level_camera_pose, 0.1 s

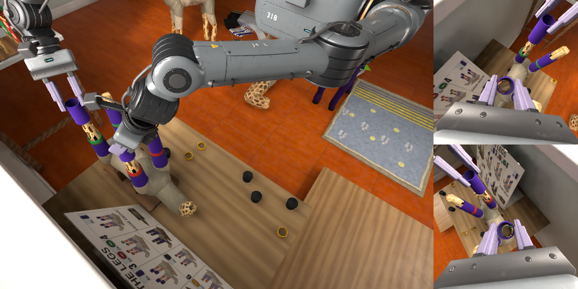R -353 463 433, 26 82 -51, -89 0 -45, 36. L -213 478 326, -56 82 13, 22 -1 97, 36. Base. Camera 838, 3 83 56, 100 -3 0
R412616358526582449411500455036 L447620331444582513522499597036 B500500500

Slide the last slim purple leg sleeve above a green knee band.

R412625358526582449411500455034 L447631331444582513522499597033
